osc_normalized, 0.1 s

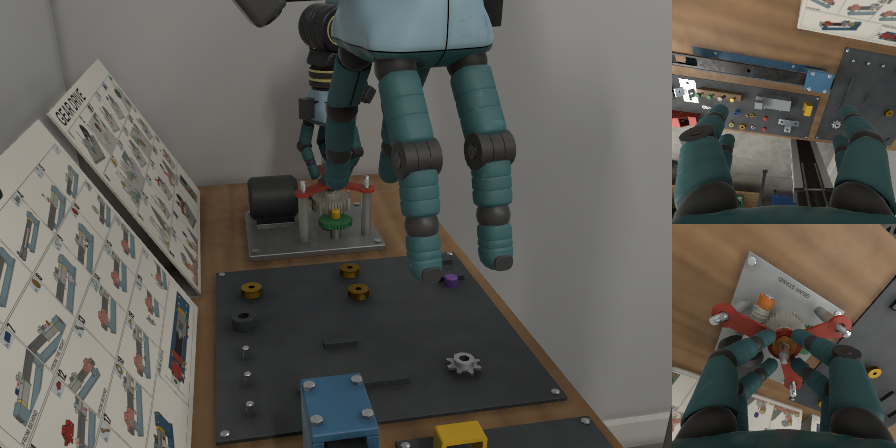R 338 -473 959, 0 0 -100, -37 93 0, 15, tips 19 -16 131, 19 16 131, -19 15 131, -19 -15 131. L 489 163 1156, 0 0 -100, 0 -100 0, 112, tips 19 66 131, 19 -66 131, -19 -66 131, -19 66 131. Base. Camera 627 473 1286, -28 -88 -39, -95 31 -2

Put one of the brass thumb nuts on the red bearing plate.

[0.000, 0.002, 0.031, 0.001, 0.001, 0.014, 0.51, 0.000, -0.033, 0.000, 0.000, 0.033, 0.000, 0.000, 0.031, 0.000, 0.000, -0.031, 0.000, 0.000, 0.000, 0.000, 0.000, 0.000, 0.000, -1.00, 0.000, 0.000, 0.000, 0.000, 0.000, 0.000, 0.000, 0.000, 0.000, 0.000, 0.000, 0.000, 0.000, 0.000, 0.000]
